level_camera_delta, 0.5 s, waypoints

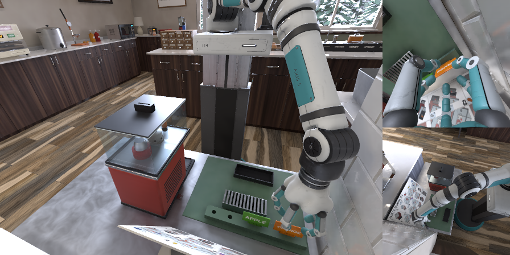R 263 477 284, 0 100 0, -36 0 -93, 49, tips 0 -33 147, 31 -10 146, 19 26 146, -19 27 146, -31 -10 146. Base. Camera 576, -2 53 85, 100 4 0

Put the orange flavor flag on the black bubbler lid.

R494520501500500500497t500503499i499500500m499498499r501499500l501501500 B500501500
